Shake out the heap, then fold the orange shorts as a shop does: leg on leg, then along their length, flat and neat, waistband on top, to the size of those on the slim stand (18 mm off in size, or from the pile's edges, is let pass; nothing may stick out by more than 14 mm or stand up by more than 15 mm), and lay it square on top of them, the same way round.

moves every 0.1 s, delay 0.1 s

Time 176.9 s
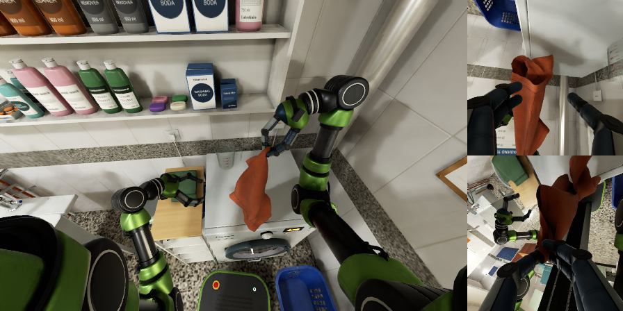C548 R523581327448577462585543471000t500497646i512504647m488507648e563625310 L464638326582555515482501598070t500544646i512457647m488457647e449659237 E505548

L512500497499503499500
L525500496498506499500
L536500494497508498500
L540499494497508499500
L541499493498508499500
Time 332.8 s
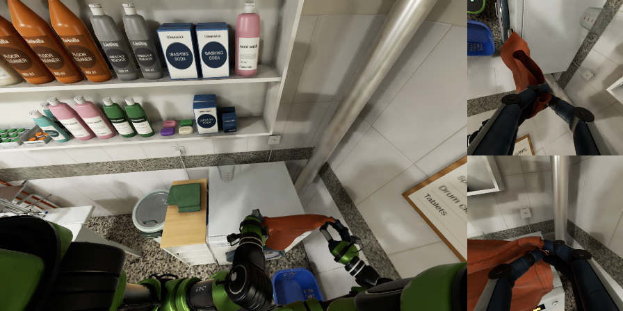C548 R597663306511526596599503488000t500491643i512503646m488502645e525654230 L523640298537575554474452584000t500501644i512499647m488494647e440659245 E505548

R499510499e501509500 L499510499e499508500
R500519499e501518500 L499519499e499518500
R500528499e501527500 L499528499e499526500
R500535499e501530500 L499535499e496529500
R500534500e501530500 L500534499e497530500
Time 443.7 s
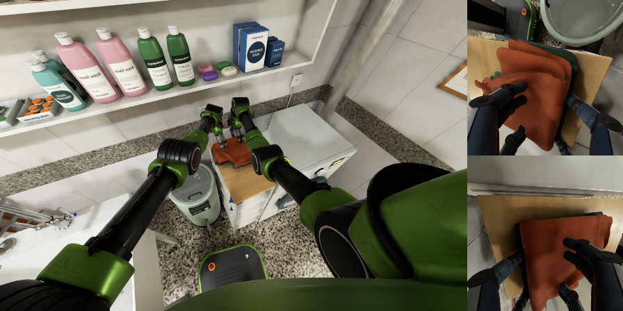C554 R502677408508593465547465419056t500463645i512536646m488536647e529618329 L479678397523594474458534584056t500537645i512464647m488464647e459594315 E486554

R498498501504500502500t500499500 L497497499503500502500
R498498501t500501500 L498497499503500502500t500499500
R498497501504500502500 L498496499503500502500
R499497501 L498497499503500502500
R499497501504501502500 L497496499504500502500
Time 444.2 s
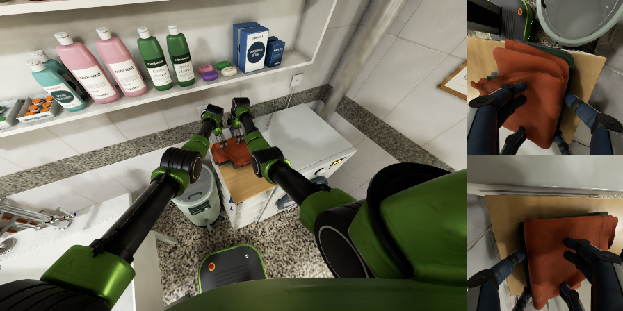C554 R501677409506595469548471417057t500463645i512536647m488536647e529620327 L479677398521595478457529586056t500537645i512464647m488464647e459603311 E486554

R499497501504501502500 L497497499
R498498501 L498497499503500501500
hold
R499498500501500501500 L499499499502500501500
R499498499
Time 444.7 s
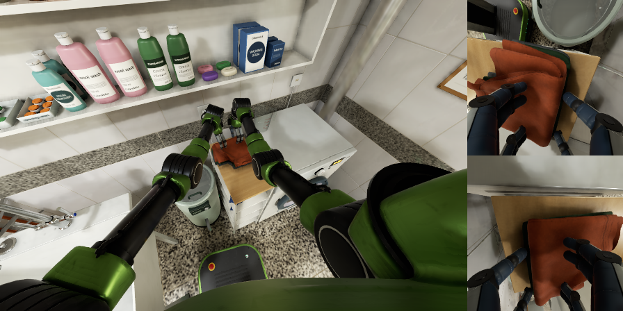C554 R501677410504596473548474416056t500463645i512536647m488536647e530622326 L478677399519596481457525586056t500537645i512464647m488464647e459606309 E486554

L499499498
hold
L499498497
hold
hold
hold
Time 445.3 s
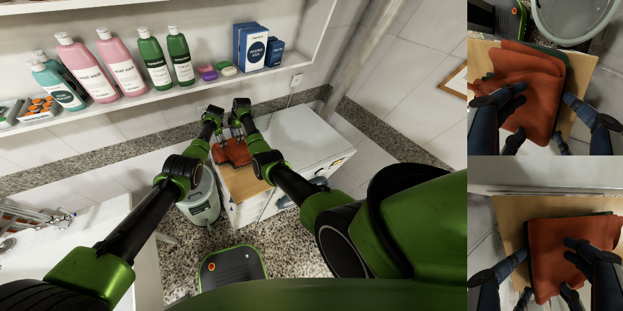C554 R500677410503596473548475416056t500463645i512536647m488536647e530622326 L478677399518597482457525587056t500537645i512464647m488464647e459607309 E486554

hold
R499499498 L499498497
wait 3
L499499497
hold
hold
R500494502505498502500 L499494502504499502500
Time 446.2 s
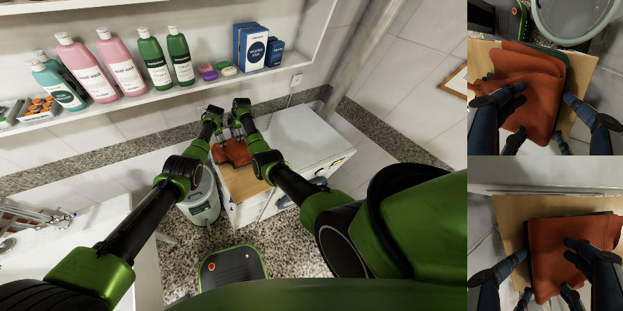C554 R500677410503596473548475416056t500463645i512536647m488536647e530622326 L478677399518597482457525587056t500537645i512464647m488464647e459608309 E486554

R500489506510497503500 L499489507508499505500
R500485510514496505500 L499485510512499507500
R501485512515495506500 L499484512513499509500
R500487515515495506500 L499487515513499508500
R499492517514495506500 L499491518513498508500
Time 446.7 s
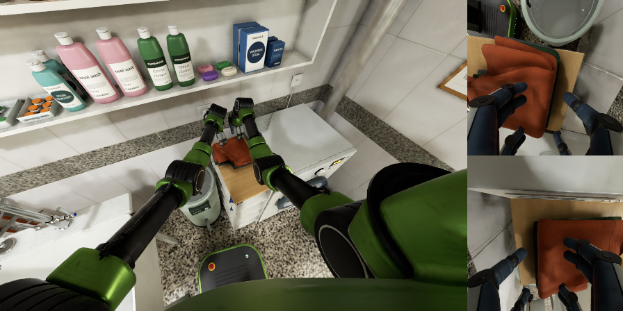C554 R500673414499599486553489416056t500463645i512536647m488536647e531626323 L478673403511599493454511588056t500537645i512464647m488464647e460611306 E486554

R498494519513495505500 L499494520512499508500
R498497518512496505500 L500496520511499507500
R499501513509497504500 L500500514508499505500
R500505507 L499505507
R500509502 L499509501
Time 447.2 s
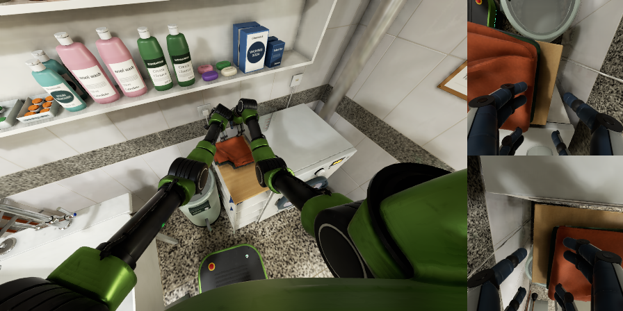C554 R500672421492600502558506419056t500463645i512536647m488536647e534628321 L477672411502600507452494588056t500537645i512464647m488464647e463608307 E486554

R500510500 L499511498
R499511499 L499511498
R499511499 L499511498
R499510498 L499509498
R499508498 L499508497
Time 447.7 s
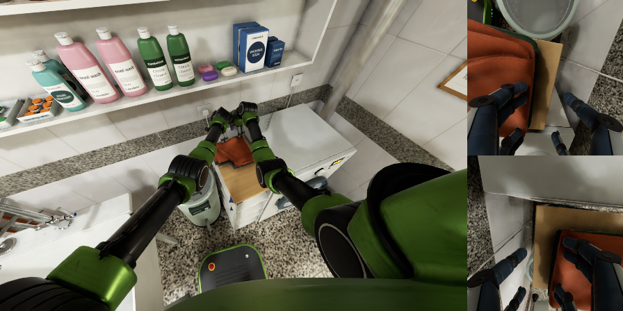C554 R500676422492600502558507419056t500463645i512536647m488536647e534629321 L478676411502600508452494588056t500537645i512464647m488464647e464607308 E486554

R499507498 L498506497
R499506498 L498506497
R499505498 L498504497
hold
hold
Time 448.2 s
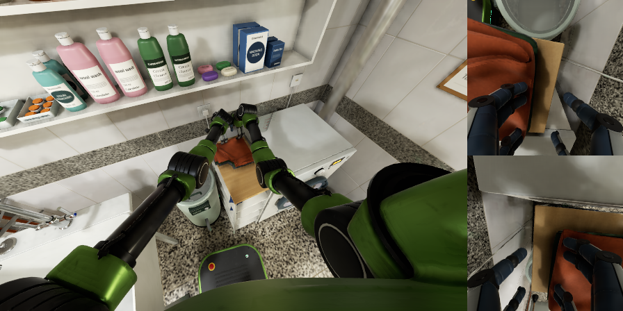C554 R500678422492600503558507419056t500463645i512536647m488536647e534629322 L477678412502600508452494588055t500537645i512465646m488464647e464604310 E486554

hold
R499493498m500501500 L499492498
R498485497 L497484497i500499501
R489480494i500499500 L489479493
R479481490 L479481488
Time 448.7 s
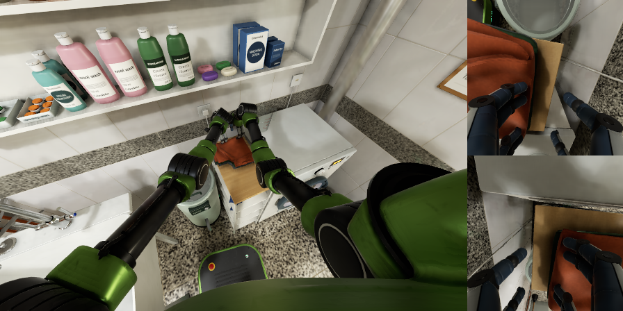C554 R499676421492600502558506419056t500463645i512536647m488536646e534629321 L477675411502600508452494588056t500537645i512464647m488464647e463608307 E486554

R470488486 L471488482
R468497484 L468497480
R475506488 L475507485
R486513493 L485513491
R494515497 L494516496
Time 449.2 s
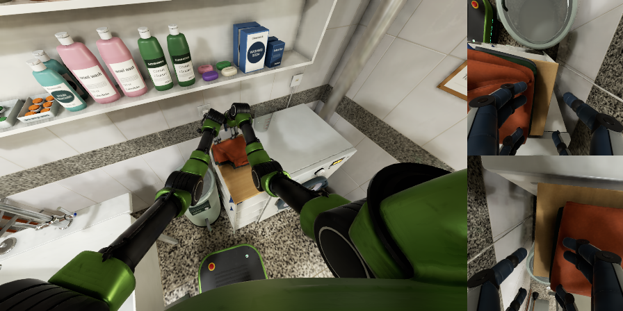C554 R490675417492600503558507419056t500463645i512536647m488536646e530630319 L468674406502600508452494588056t500537645i512464647m488464647e458620301 E486554

R499515498 L499515498
R500512498 L500512498
hold
R499496498i500501500 L499495498i500501499
R501487500 L500486499
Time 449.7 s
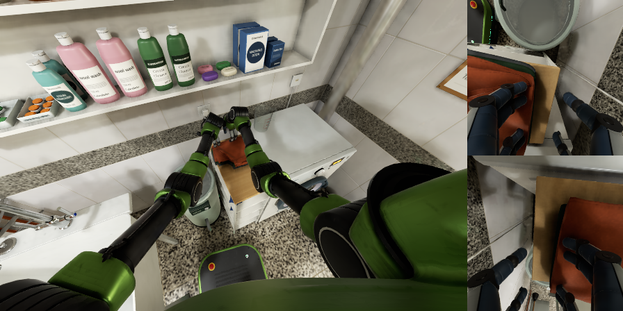C554 R489678417492600502558507419056t500463645i512535646m488536646e530631319 L467678406502600508452494588056t500537645i512464647m488464647e457621301 E486554

R509483504 L508482505
R518485507 L516485509
R518494506 L517495508
R513506503 L512505504
R505512500 L505512501
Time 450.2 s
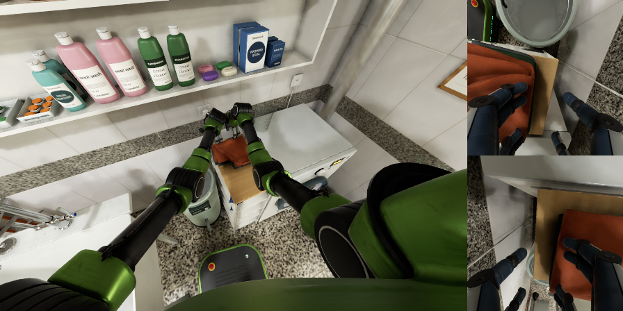C554 R494675419492600502558507419056t500463645i512536647m488536646e531630319 L471675408502600508452494588055t500537645i512465646m488464647e460616303 E486554

R501514499 L500513499
R499511499 L499511499501500500500
L499507498
R500496499 L500495498i500499501
R502486497 L499485496
